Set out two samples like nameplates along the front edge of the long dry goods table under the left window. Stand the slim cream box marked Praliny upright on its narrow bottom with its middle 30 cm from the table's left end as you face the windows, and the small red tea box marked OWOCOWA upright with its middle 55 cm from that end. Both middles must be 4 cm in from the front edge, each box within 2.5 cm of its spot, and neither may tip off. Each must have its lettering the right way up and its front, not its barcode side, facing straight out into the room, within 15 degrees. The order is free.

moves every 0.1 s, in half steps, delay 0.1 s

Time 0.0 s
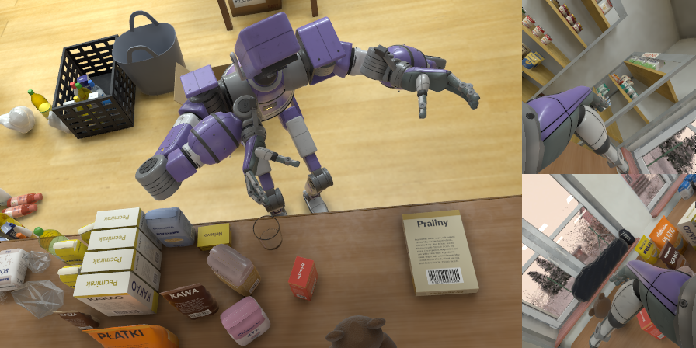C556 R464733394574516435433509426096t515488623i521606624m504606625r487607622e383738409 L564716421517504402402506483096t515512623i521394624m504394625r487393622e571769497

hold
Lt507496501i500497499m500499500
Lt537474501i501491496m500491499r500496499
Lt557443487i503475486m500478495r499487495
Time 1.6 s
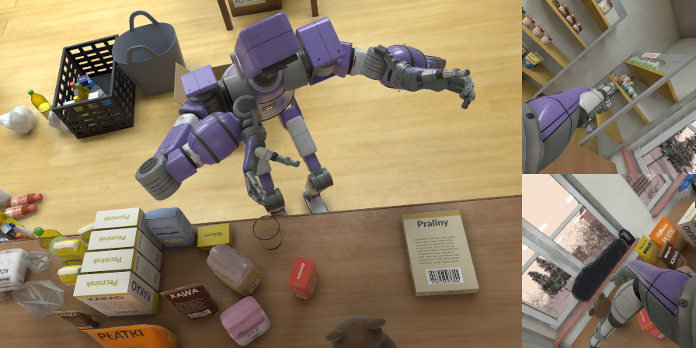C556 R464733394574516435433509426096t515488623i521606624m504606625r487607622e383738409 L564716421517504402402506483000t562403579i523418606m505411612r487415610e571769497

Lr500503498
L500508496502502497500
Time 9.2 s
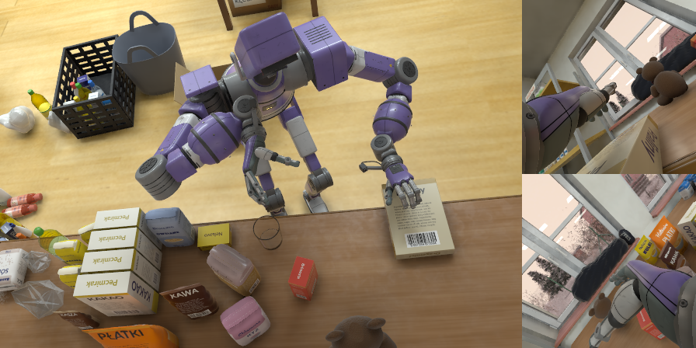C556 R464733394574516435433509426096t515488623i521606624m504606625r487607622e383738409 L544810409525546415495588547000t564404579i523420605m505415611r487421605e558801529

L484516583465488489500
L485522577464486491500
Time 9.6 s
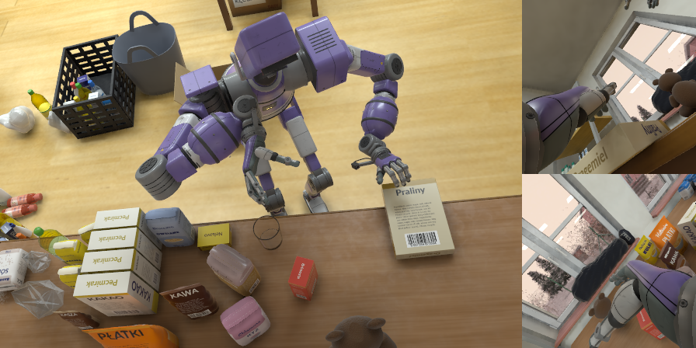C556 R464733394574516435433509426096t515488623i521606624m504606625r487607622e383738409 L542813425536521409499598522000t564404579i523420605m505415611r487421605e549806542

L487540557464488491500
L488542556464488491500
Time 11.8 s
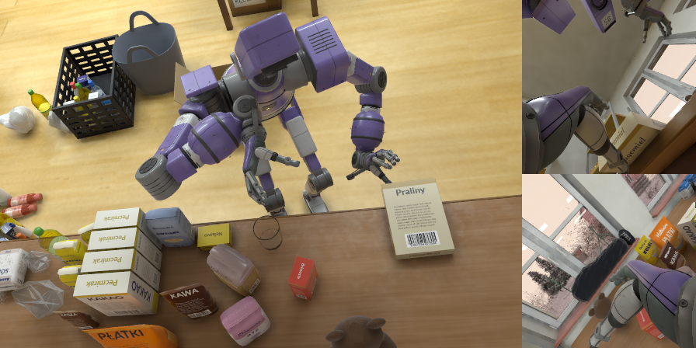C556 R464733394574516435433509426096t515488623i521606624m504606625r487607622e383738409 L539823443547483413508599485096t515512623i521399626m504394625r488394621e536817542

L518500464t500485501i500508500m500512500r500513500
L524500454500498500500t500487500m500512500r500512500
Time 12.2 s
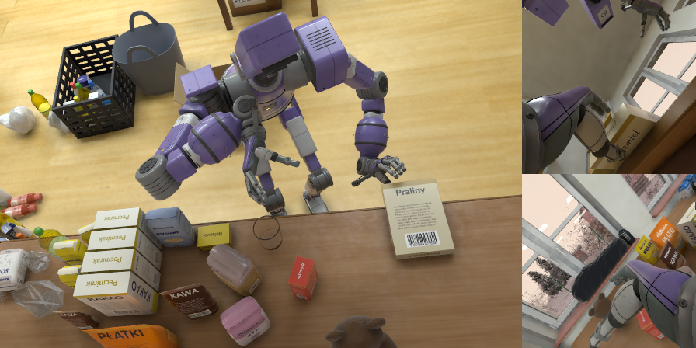C556 R464733394574516435433509426096t515488623i521606624m504606625r487607622e383738409 L544823435547483414509598485072t515495624i521408626m504407625r488407621e536819537

L523500460i500508499m500505500r500505500
L520500461i500504500m500503500r500504500
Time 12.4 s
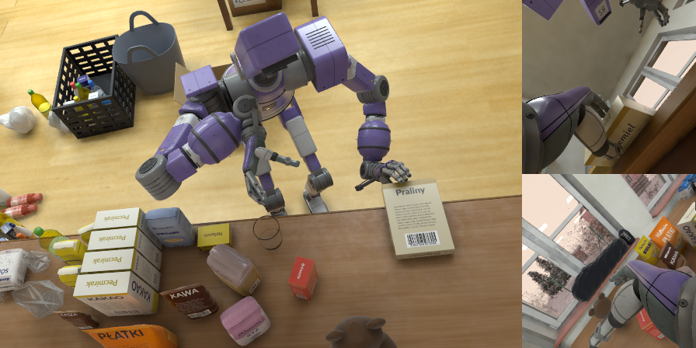C556 R464733394574516435433509426096t515488623i521606624m504606625r487607622e383738409 L546823430547482414509598485063t515491624i521412626m504414625r488411621e536820533

L515500470t500498500i500499500
L512500479t500493500i500502500m500503500
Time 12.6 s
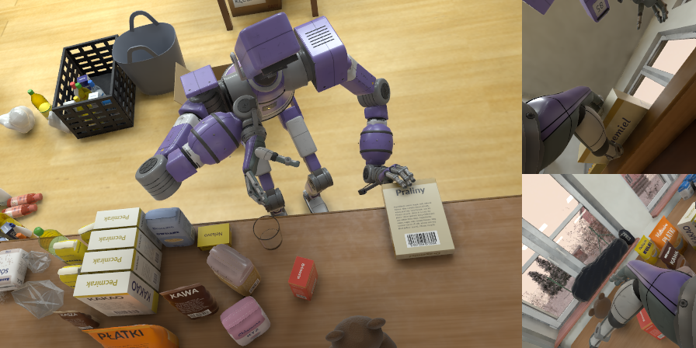C556 R464733394574516435433509426096t515488623i521606624m504606625r487607622e383738409 L548823426547483414509598485061t515490624i521415625m505415625r488414621e537821530

Lt500498500i500502500m500501500
L501500498t500502500
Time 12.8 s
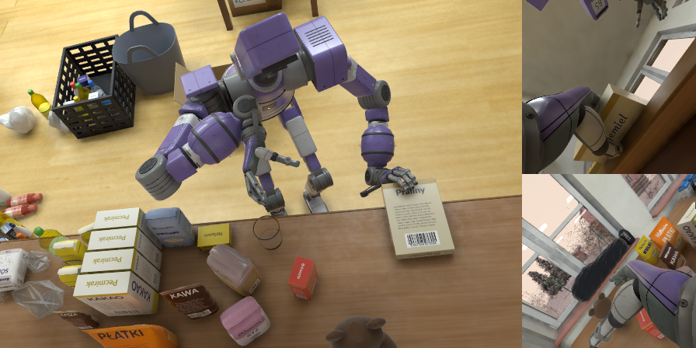C556 R464733394574516435433509426096t515488623i521606624m504606625r487607622e383738409 L549823425547483414509598485056t515487624i521415625m505417625r488415621e537821527

hold
Lt500496500i500505500m499505500r500505500
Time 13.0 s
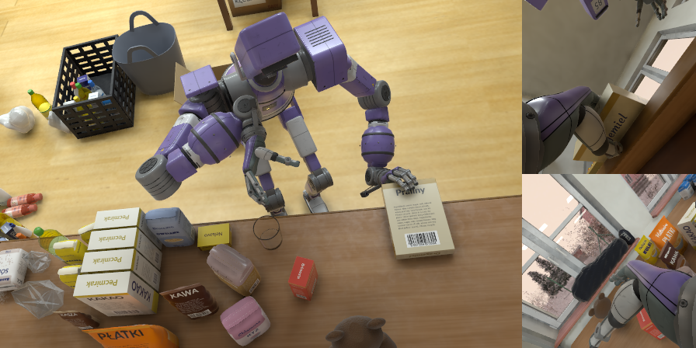C556 R464733394574516435433509426096t515488623i521606624m504606625r487607622e383738409 L549823425547483414508599485057t515488624i521416625m505417625r488415621e537821527

L500500500t500496500
Lt500496500i500505500m500505500r500505500
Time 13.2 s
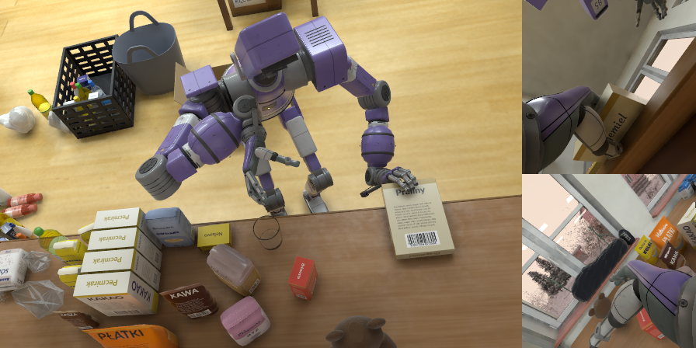C556 R464733394574516435433509426096t515488623i521606624m504606625r487607622e383738409 L549823425547483414508599485053t515487625i521419625m504419625r488418621e537821527

Lt500496500i500505500m500505500r500505500
Li500505500m500505500r500505500
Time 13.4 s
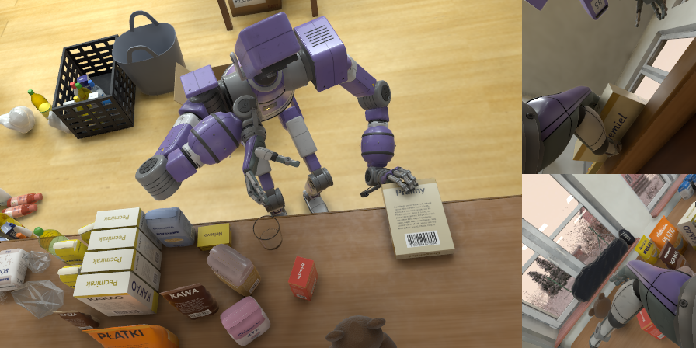C556 R464733394574516435433509426096t515488623i521606624m504606625r487607622e383738409 L549823425548483414508599485048t515485625i521422625m504422625r488421621e537821527

Lt500496500i500505500m500505500r500505500
Lt499496500i500505500m500505500r500505500
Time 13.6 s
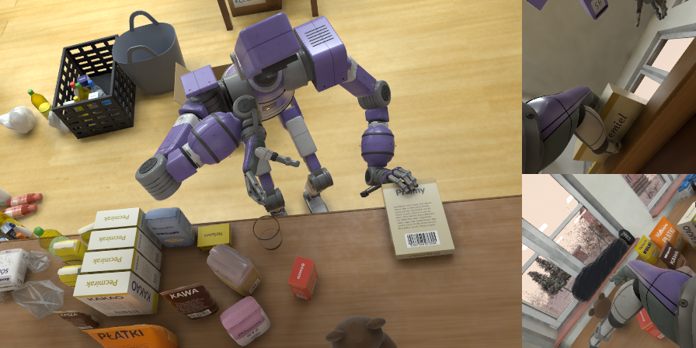C556 R464733394574516435433509426096t515488623i521606624m504606625r487607622e383738409 L549823425548483414508599485042t516482625i521425625m504426625r488424622e537821527

Lt499496500i500505500m500505500r500505500
Lt500496500i500499500m500500499r500505500
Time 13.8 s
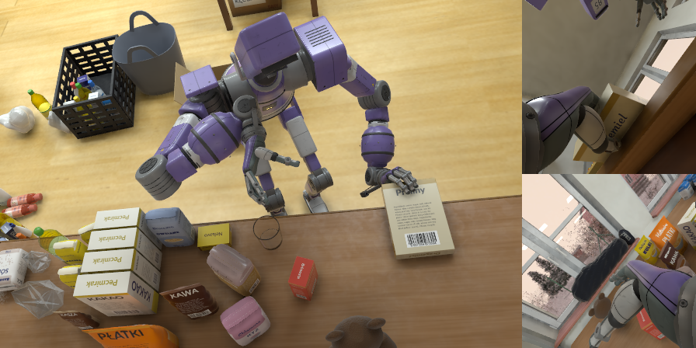C556 R464733394574516435433509426096t515488623i521606624m504606625r487607622e383738409 L549823425547483414508599485037t515480625i521428626m504428626r488427622e537821527

Lt500495500m500499500r499500500
Lt500495500m500499500r500499500
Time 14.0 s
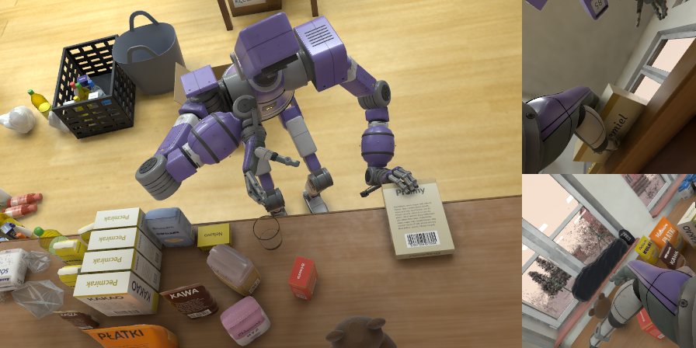C556 R464733394574516435433509426096t515488623i521606624m504606625r487607622e383738409 L549822425548483414509598485035t515478625i521428626m504428625r488429622e537821527

Lt500499500i500501500r500501500
Lt501494498i500506499m500503499r500502499
Lt501488497i500509499m500505499r500503499
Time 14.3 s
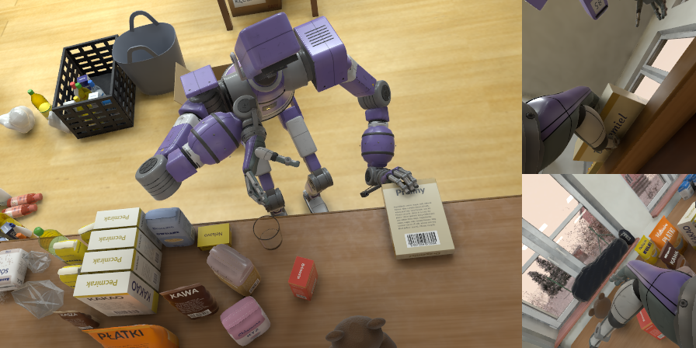C556 R464733394574516435433509426096t515488623i521606624m504606625r487607622e383738409 L549823425547483414509599485034t515476625i521427625m504427626r488427622e537821527

Lt501484495i500510498m500506498r500504499
Lt501484496
Li499509498m500506499
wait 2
Li500509498m501505498
hold
L500496500
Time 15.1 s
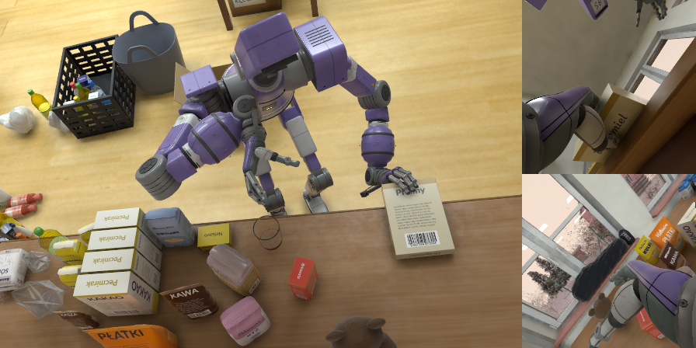C556 R464733394574516435433509426096t515488623i521606624m504606625r487607622e383738409 L549823425547483414509599485031t515475624i521429625m504429625r487428621e537821527

L501486498
L506462497507500500500
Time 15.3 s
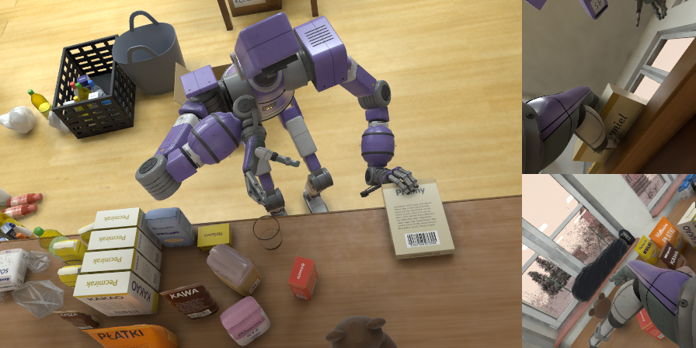C556 R464733394574516435433509426096t515488623i521606624m504606625r487607622e383738409 L549822425547483414508599486031t515475624i521430625m504429625r487428621e537821527

L513432494518500501500
L517414491527500502500
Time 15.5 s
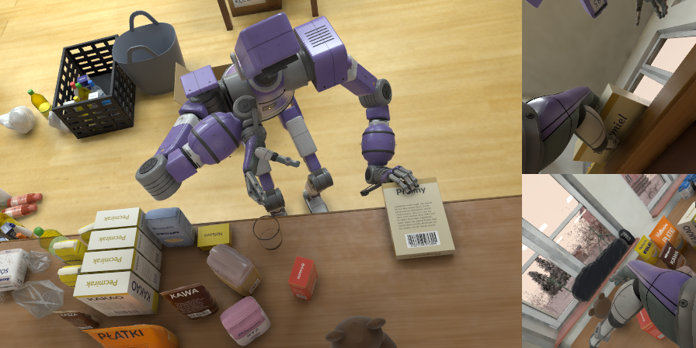C556 R464733394574516435433509426096t515488623i521606624m504606625r487607622e383738409 L550819424548485413508599488031t515476624i521430625m504429625r487429621e539819529

L518402489532500500500
L517406487535502500500
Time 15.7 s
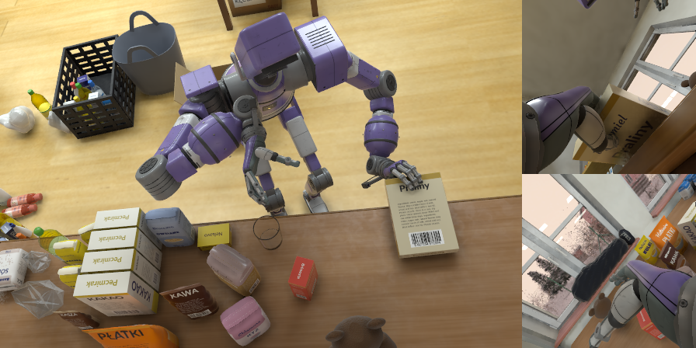C556 R464733394574516435433509426096t515488623i521606624m504606625r487607622e383738409 L552811423548495412507600498031t514476624i521430625m504429625r487428621e544815534

L517416487535502500500t503482496i500507499
L519430488535500500500
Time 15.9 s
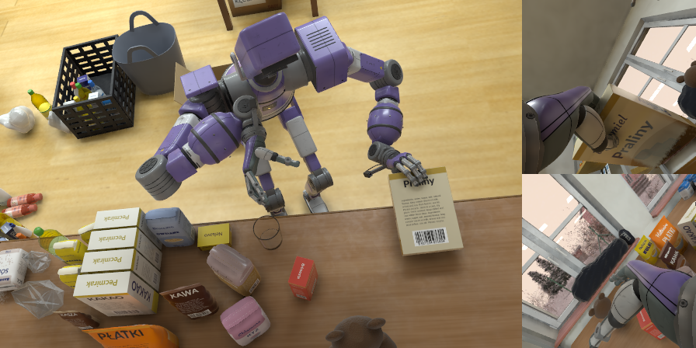C556 R464733394574516435433509426096t515488623i521606624m504606625r487607622e383738409 L554802422547507412507599512031t514476624i521430625m504429625r487428621e549808539

L520434486535500500500
L519438483537502501500e560418493
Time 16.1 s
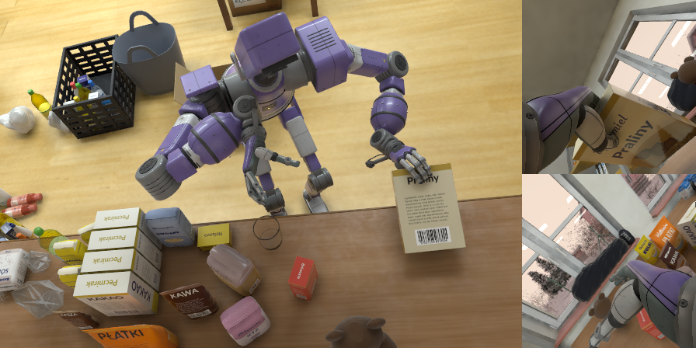C556 R464733394574516435433509426096t515488623i521606624m504606625r487607622e383738409 L556795420547519414508597525031t515476624i521430625m504429625r487428621e553802541

L519444483537502501500e570392483
L519450483537500501500e567374476
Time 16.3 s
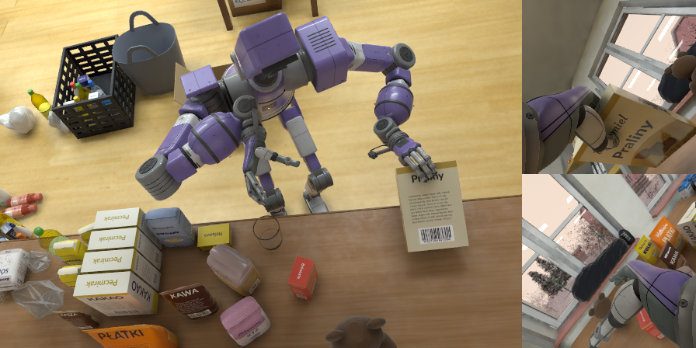C556 R464733394574516435433509426096t515488623i521606624m504606625r487607622e383738409 L558789419546531417508592538031t515476624i521430625m504429625r487429621e559794540

L518454485537500501500e552372475
L519456483537500501500e536388474
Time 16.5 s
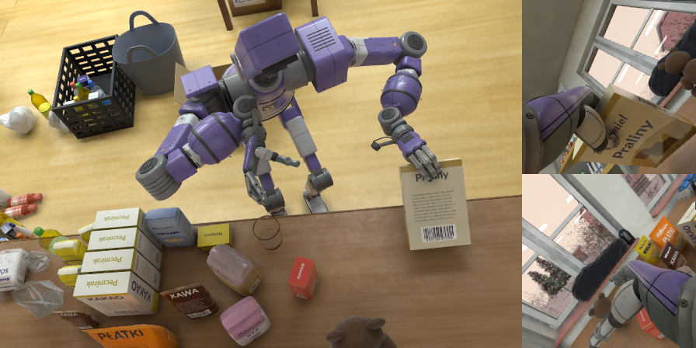C556 R464733394574516435433509426096t515488623i521606624m504606625r487607622e383738409 L559784417546542422508586551031t515476624i521430626m504429625r487429621e567781538

L521460484536500502500
L523462484536498502500
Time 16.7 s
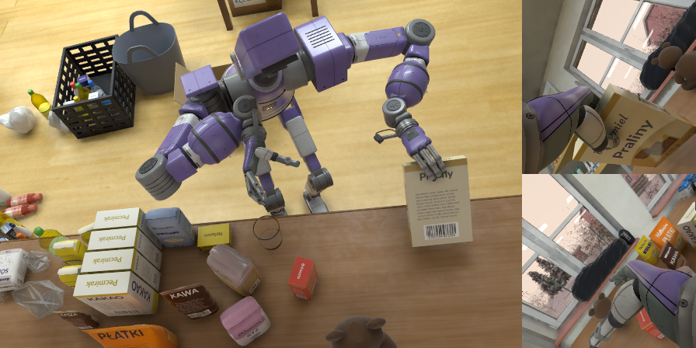C556 R464733394574516435433509426096t515488623i521606624m504606625r487607622e383738409 L561780415546552428508578562031t515475624i521430626m504429625r487429621e571768535

L521466484537498501500
L517470482538502502500
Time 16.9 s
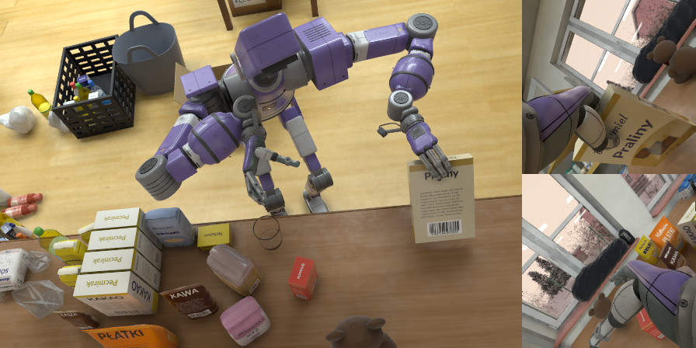C556 R464733394574516435433509426096t515488623i521606624m504606625r487607622e383738409 L564776414546562436507569572031t515475624i521430626m504429625r487429621e572764533

L516474481537502501500
L517478480537502501500
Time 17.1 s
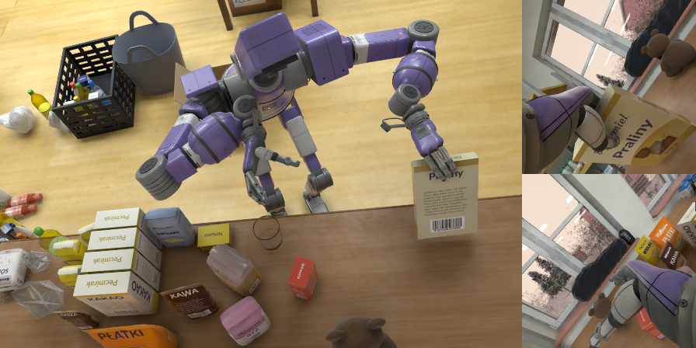C556 R464733394574516435433509426096t515488623i521606624m504606625r487607622e383738409 L566774413546570446507558581031t516475624i521430626m504429625r487429621e573767528

L517484480537502501500
L517486482537502501500
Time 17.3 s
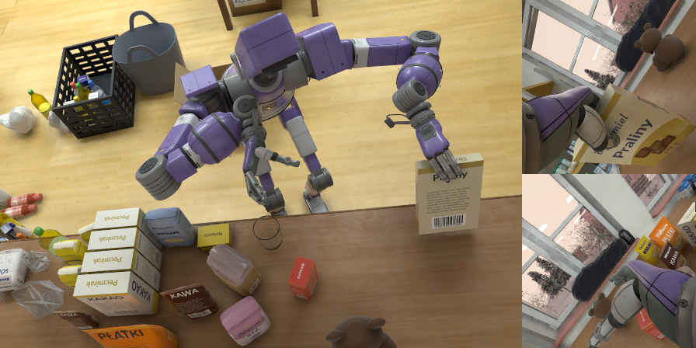C556 R464733394574516435433509426096t515488623i521606624m504606625r487607622e383738409 L568772411545578456507546589031t516475624i521430626m504429625r487429621e573770520

L517490482537502501500i499509498
L515494483531502499500
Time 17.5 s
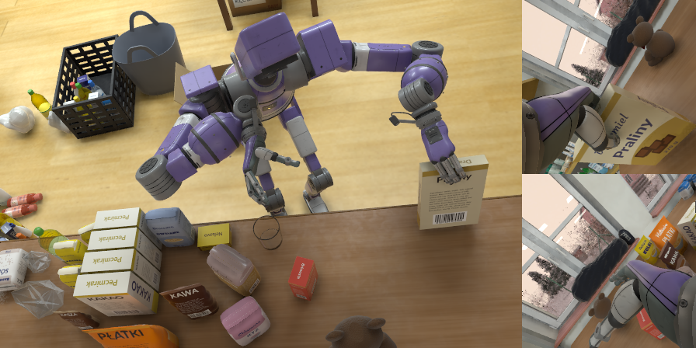C556 R464733394574516435433509426096t515488623i521606624m504606625r487607622e383738409 L570771409545583467508533594031t516475624i521430626m504429625r487429621e573771511

L512496488522500499500
L506496494512500500500
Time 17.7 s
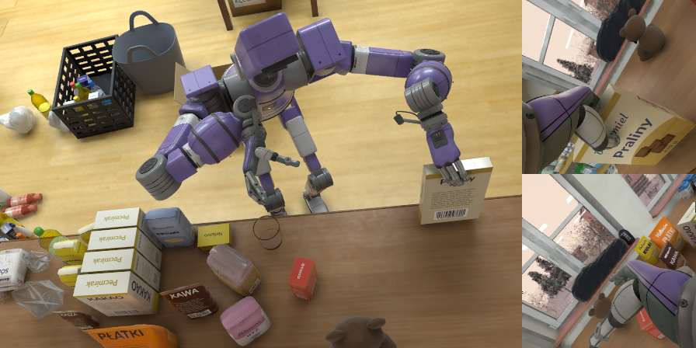C556 R464733394574516435433509426096t515488623i521606624m504606625r487607622e383738409 L572771408544587478509521597031t516475624i521430626m504429625r487429621e572770503

L501498498504500500500
L500498500t499483496
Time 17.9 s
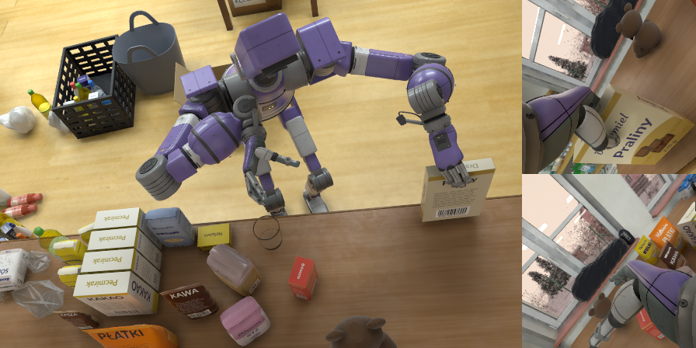C556 R464733394574516435433509426096t515488623i521606624m504606625r487607622e383738409 L573771407544588482509516598031t517475624i521430626m504430625r487430621e572770500

hold
hold
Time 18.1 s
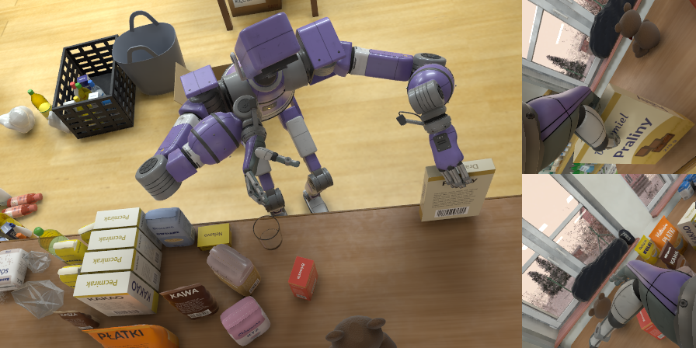C556 R464733394574516435433509426096t515488623i521606624m504606625r487607622e383738409 L573771407544588483509515598031t516475625i521430626m504430625r487430621e572770500

L502506501502502501500
L502516501
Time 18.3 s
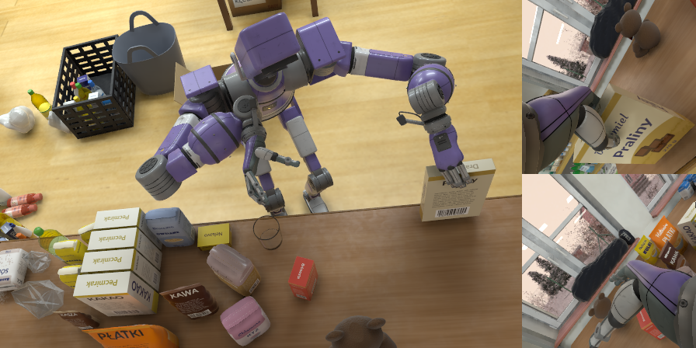C556 R464733394574516435433509426096t515488623i521606624m504606625r487607622e383738409 L573771407544588482509515598031t516475625i521430626m504429625r487430621e572770500

L502526501504504500500
L502530501504504500500
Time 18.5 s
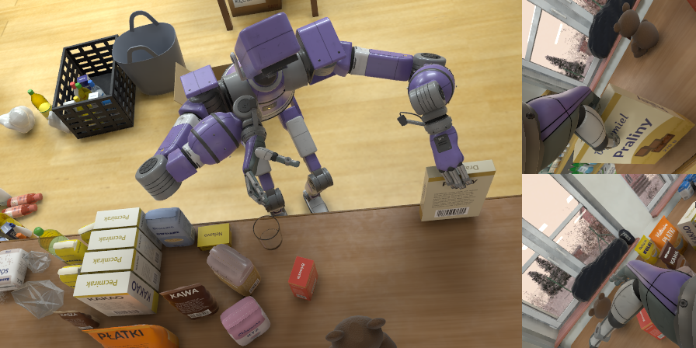C556 R464733394574516435433509426096t515488623i521606624m504606625r487607622e383738409 L573772407544588483509514599031t516475625i521430626m504429625r487430621e572770500

L502524501
L499514502502500501500
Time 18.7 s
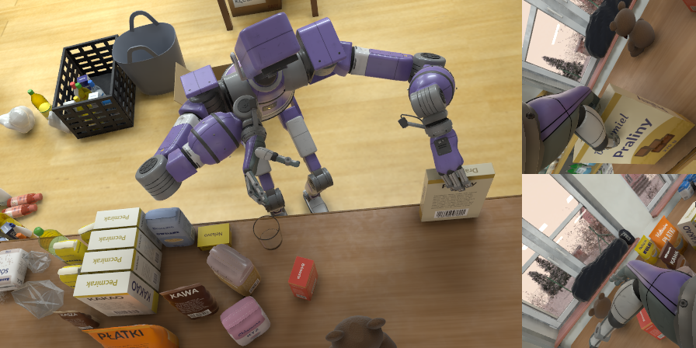C556 R464733394574516435433509426096t515488623i521606624m504606625r487607622e383738409 L573776407543589484511513599031t516475625i521430626m504429625r487430621e572771501

L499506502
hold
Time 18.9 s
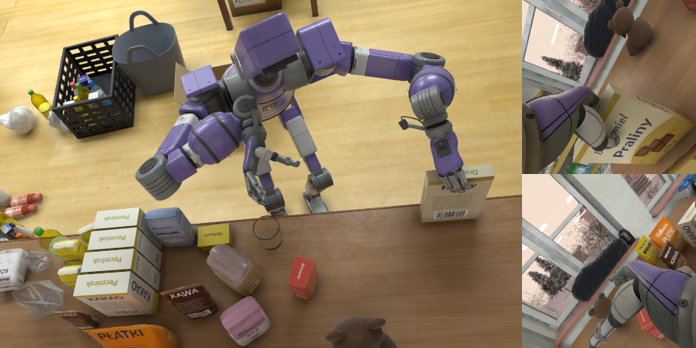C556 R464733394574516435433509426096t515488623i521606624m504606625r487607622e383738409 L573777407543589484511512599031t516475625i521430626m504429625r487429621e572772502

hold
Lt499487496i500507498m500503499
Lt500496499i500502500m500501500r500501500
Lt500501500i500499500m500499500r500499500
Lt500501500i500499500m500499500r500498500
L500504500t500502500i500498500m500498500r500498500
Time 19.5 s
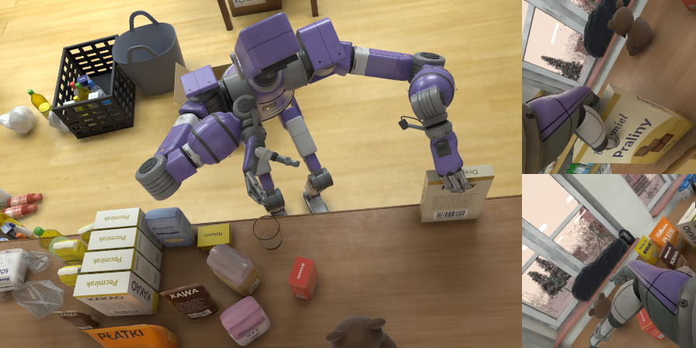C556 R464733394574516435433509426096t515488623i521606624m504606625r487607622e383738409 L573777407543589484511512599033t515476625i521429626m504429625r487429621e572772502

Lt500502500i500498500m500498500r500497500
Lt500507500i500495500m500495500r500495500
